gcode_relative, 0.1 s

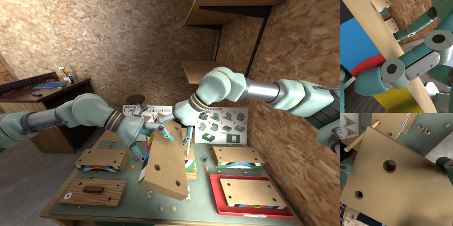R 454 23 424, 10 58 -81, -100 6 -8, 130, tips 0 -74 148, 65 33 147, -64 34 147. L 379 38 424, -1 -82 -57, 0 -57 82, 69, tips 0 41 146, 38 -23 146, -37 -22 146. Base. Camera 117 4 714, 85 3 -53, 4 -100 0

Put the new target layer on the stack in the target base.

T1 G91 G1 X0.0 Y0.0 Z0.0 A0.0 B0.0 C0.0 S115.2
T2 G91 G1 X0.8 Y13.9 Z8.6 A0.0 B0.0 C0.0 S65.0
